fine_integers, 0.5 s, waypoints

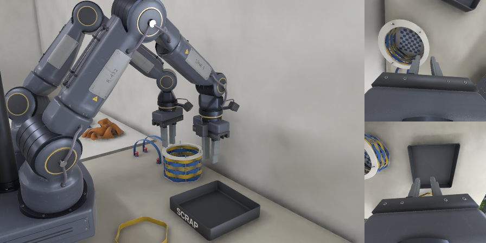R 506 -181 171, 0 0 -100, 12 -99 0, 27. L 484 44 150, 0 0 -100, -95 -31 0, 27. Base. Camera -23 -924 576, 48 82 -31, 86 -51 -1
50642,-18123,17115,31351,1934,71,2700,48372,4364,14972,-25457,18386,-7,2728,0,0,0

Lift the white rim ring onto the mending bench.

50638,-18115,17102,31348,1934,67,2700,48410,3391,13935,-25439,18455,-37,2728,6,-1,0
